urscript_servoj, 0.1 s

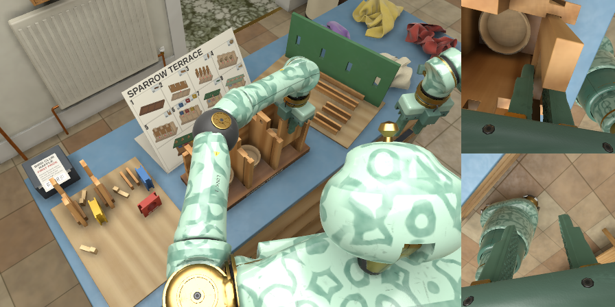R joints 107 65 -96 112 -121 115 10, 415 -322 264, 1 0 -100, -1 -100 0, 44. L joints 98 -6 -105 53 133 -96 27, 527 -46 183, 0 0 -100, -86 -50 0, 11. Torso joints 426. Base. Camera -79 210 1005, 55 -8 -83, -14 -99 0
servoj([1.8693, 1.1355, -1.6764, 1.9588, -2.1041, 1.9986, 0.1682]) # right
rq_move(153) # right
servoj([1.7135, -0.1101, -1.8405, 0.9245, 2.3128, -1.6734, 0.4657]) # left
rq_move(229) # left
set_torso([0.426])
set_base([0.000, 0.000, 0.0000])

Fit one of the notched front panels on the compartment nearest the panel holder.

servoj([1.6507, -0.1196, -1.8513, 0.9020, 2.2471, -1.6210, 0.4396]) # left
rq_move(255) # left
set_base([0.000, 0.000, -0.0003])
